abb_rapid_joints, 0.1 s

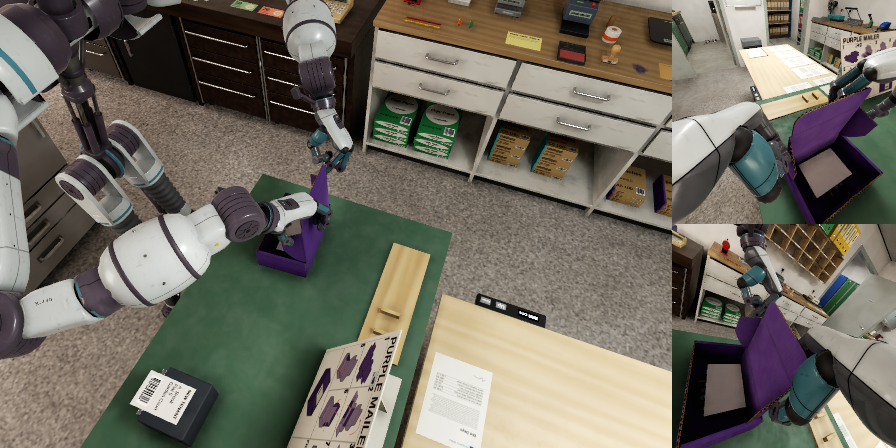R joints 60 52 -55 113 71 -53 -5, 638 -105 1026, 10 14 -98, 55 82 17, 62, tips 21 16 153, 30 98 155, 6 98 154. L joints 89 58 -93 118 64 -43 70, 606 99 1016, -20 -46 -87, -98 16 14, 0, tips 29 -54 100, 26 -60 154, 8 -54 93. Torso joints 548. Base. Camera 903 -651 1879, -19 56 -81, 94 35 3
T_ROB_R: MoveAbsJ [60.4,51.6,-55.4,113.4,70.6,-52.5,-4.6], vmax, fine, tool0;
T_ROB_R: g_MoveTo 61.7;
T_ROB_R: Set_thumb [21.0,15.9,153.2];
T_ROB_R: Set_index [29.6,98.1,154.7];
T_ROB_R: Set_middle [5.7,97.9,154.4];
T_ROB_L: MoveAbsJ [88.7,58.1,-93.5,117.6,64.3,-43.1,69.8], vmax, fine, tool0;
T_ROB_L: g_MoveTo 0.0;
T_ROB_L: Set_thumb [29.5,-54.4,99.9];
T_ROB_L: Set_index [25.9,-59.9,153.7];
T_ROB_L: Set_middle [8.3,-54.2,93.2];
Set_torso [548.1];
Set_base [0.0,0.0,0.0];

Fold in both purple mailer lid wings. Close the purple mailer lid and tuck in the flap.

T_ROB_R: MoveAbsJ [59.0,52.7,-55.7,115.4,70.2,-48.4,-6.3], vmax, fine, tool0;
T_ROB_R: g_MoveTo 60.3;
T_ROB_R: Set_thumb [21.6,17.4,153.2];
T_ROB_R: Set_index [29.5,98.3,154.7];
T_ROB_L: MoveAbsJ [87.1,57.9,-92.7,119.5,59.8,-43.8,76.8], vmax, fine, tool0;
T_ROB_L: Set_thumb [29.5,-54.7,100.0];
T_ROB_L: Set_index [25.9,-59.8,153.9];
T_ROB_L: Set_middle [8.9,-54.1,93.1];
Set_base [0.2,-0.1,0.0];
